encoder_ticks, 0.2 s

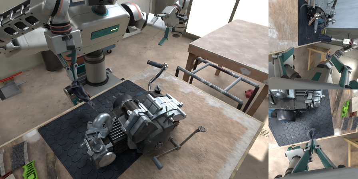R joints 152 60 -95 100 -128 151 -18, 532 -400 251, 0 0 -100, 0 -100 0, 2. L joints 87 48 -26 122 -93 95 40, 500 126 259, 4 -86 -52, -11 -52 85, 144. Torso joints 130. Camera 1092 -624 654, -54 55 -64, 69 72 3
3778,2736,966,3189,592,3768,1840,2,3038,2593,1756,3435,988,3130,2500,144,130

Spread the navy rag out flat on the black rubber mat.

3778,2737,966,3189,593,3767,1841,0,3038,2592,1756,3435,988,3130,2500,144,130
